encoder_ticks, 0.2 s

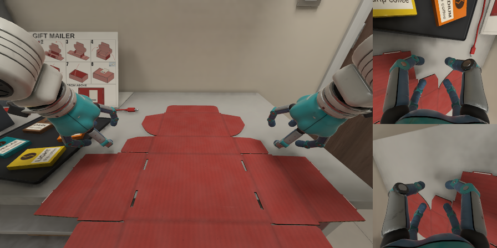R joints 63 63 -83 126 -145 70 135, 456 -244 853, 54 0 -84, -59 71 -38, 56, tips 0 -34 123, 35 0 123, 0 35 123, -35 0 123. L joints 53 55 -69 124 -147 80 128, 462 212 851, 54 0 -84, 59 71 38, 56, tips 0 35 123, 35 0 123, 0 -35 123, -35 0 123. Torso joints 440. Base. Head 0 32. Camera 170 0 1055, 85 0 -53, 0 -100 0
2767,2770,1105,3484,399,2845,3581,56,0,-34,123,35,0,123,0,35,123,-35,0,123,2650,2672,1266,3456,379,2957,3500,56,0,35,123,35,0,123,0,-35,123,-35,0,123,440,0,0,2048,2047,2407

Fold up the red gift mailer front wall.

2766,2771,1105,3487,397,2847,3583,56,0,-35,123,35,0,123,0,35,123,-35,0,123,2649,2672,1266,3460,377,2959,3501,57,0,35,123,35,0,123,0,-35,124,-35,0,124,440,-32,0,2048,2047,2407
